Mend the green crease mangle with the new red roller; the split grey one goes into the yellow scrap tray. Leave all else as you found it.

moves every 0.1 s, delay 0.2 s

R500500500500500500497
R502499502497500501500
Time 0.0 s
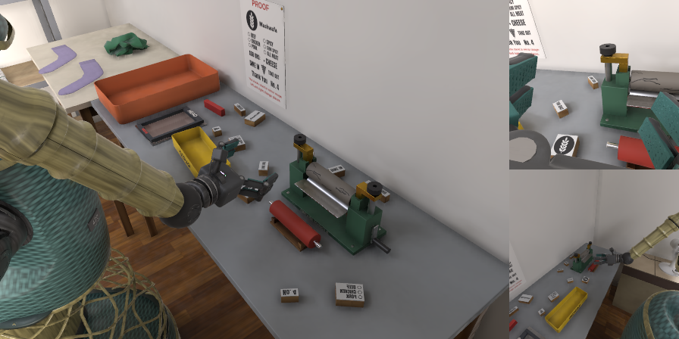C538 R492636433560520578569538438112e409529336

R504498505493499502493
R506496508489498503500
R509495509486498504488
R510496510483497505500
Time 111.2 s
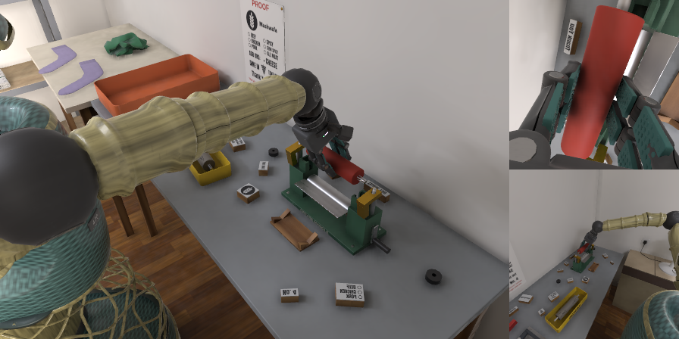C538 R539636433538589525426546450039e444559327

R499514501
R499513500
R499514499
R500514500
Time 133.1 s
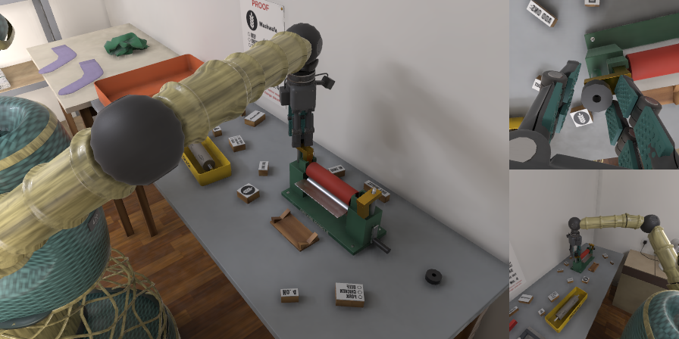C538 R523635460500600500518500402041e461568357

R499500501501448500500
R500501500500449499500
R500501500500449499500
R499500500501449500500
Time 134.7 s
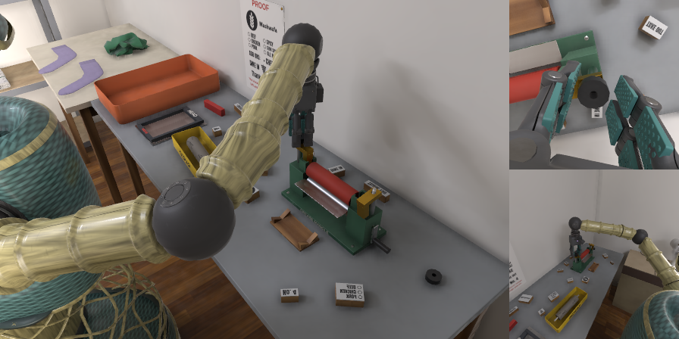C538 R523635459500600500487500599041e475597351

hold
R500500501500500500480
hold
hold
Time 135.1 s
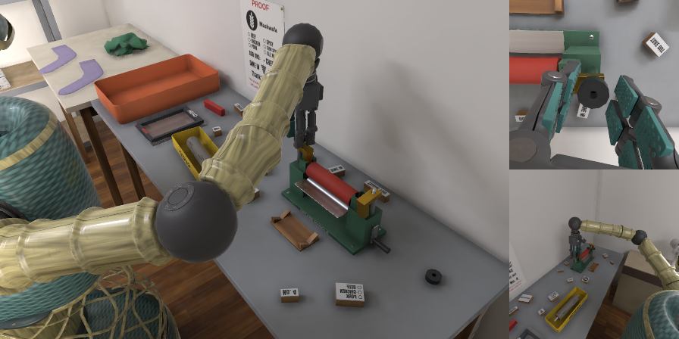C538 R523635459500600500469500595041e475599351

hold
hold
hold
R499500501500511500490
R499500502500524500500
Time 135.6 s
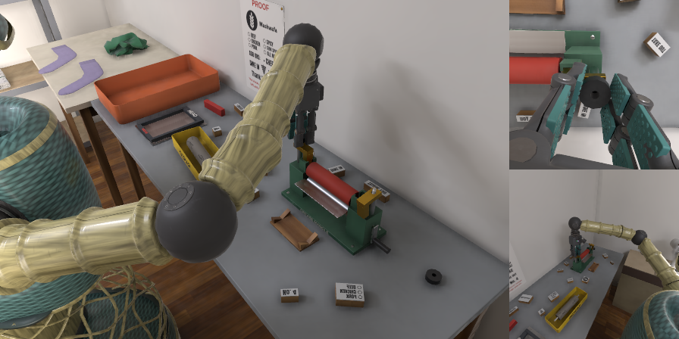C538 R523635459500600500469500595028e475599351

R499500502500537500500
R499500502499546500500
R499500502499551501500
R499500503499552501500
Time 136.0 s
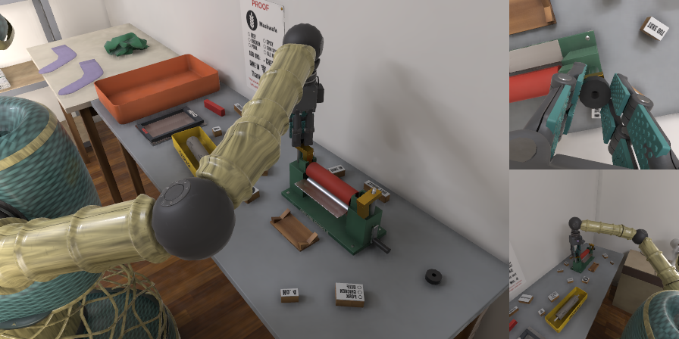C538 R523635459500600500501500600028e474596351

R499500503500552501500e496488503
R500500503500552501500
R500499504500552501500
R500499504500552501500
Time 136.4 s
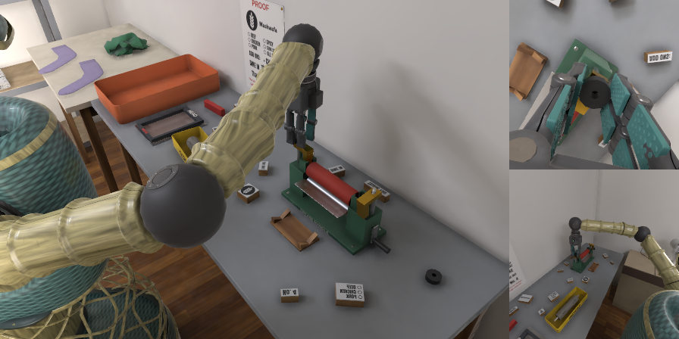C538 R523635459500600500570500571028e472590351

R500499504500552500500
R501499504499552500500
R501499504500552501500
R501499505500552500500
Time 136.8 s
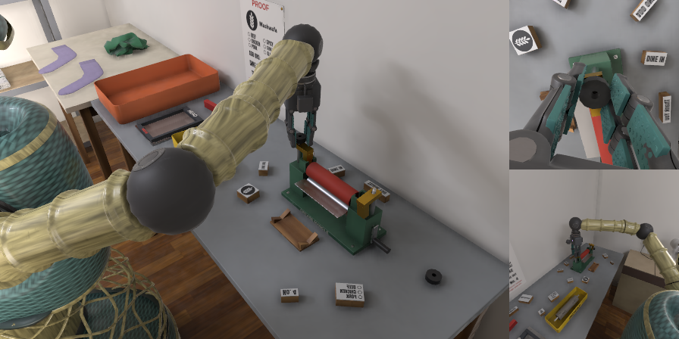C538 R523635458500600500600500501028e469583352

R502499504500551500500
R502499504500552500500e492484507
R502499504500552500500
R502499504500553500500
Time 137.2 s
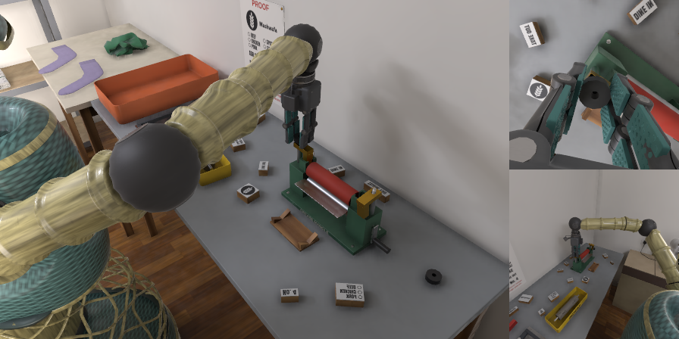C538 R523636459500600499572500431028e465575354

R502499504500552500500
R503499504500552500500
R503499504499552500500
R503499503499552500500
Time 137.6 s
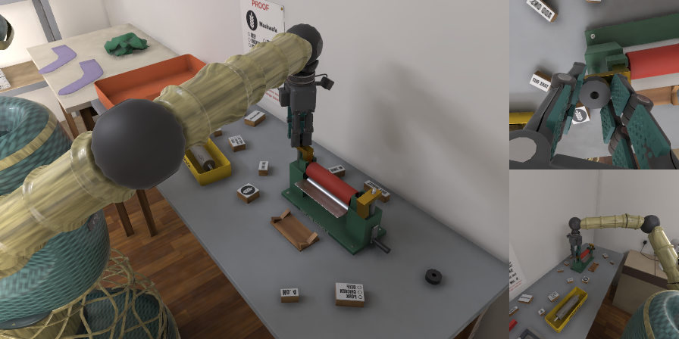C538 R523636459499600500503500400028e461567357

R502499503499552500500
R502499503499553500500
R502500503499552500500
R502500503499551501500
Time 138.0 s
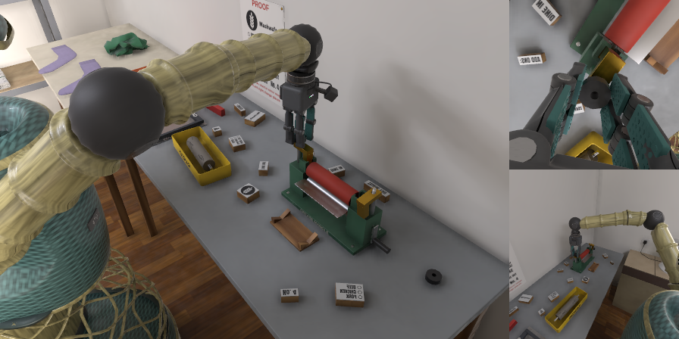C538 R523636459500600501432500427028e455558362

R502500503499551501500
R501499503499551501500
R501499503499541501500
R501499503499530501512
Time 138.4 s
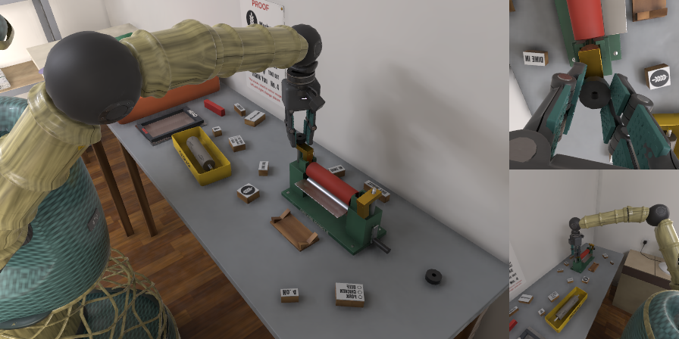C538 R523636459500600501400500496028e447549370

R501499503500516501500
hold
R500500499500501500500
R500500499500499500500
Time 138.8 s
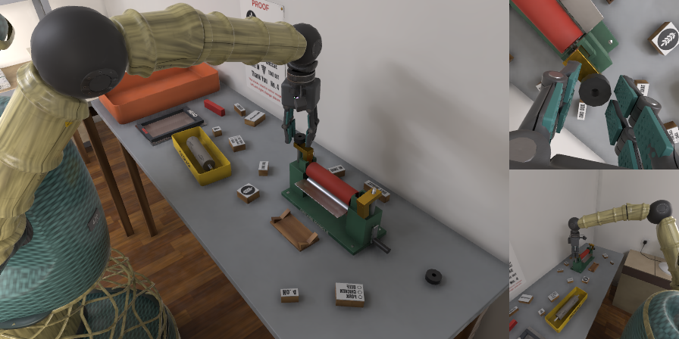C538 R523635460500600500408500540041e443545377

R499500501500489500500
R500500500500478500500
R500500499500464500500
R500500500501453500500
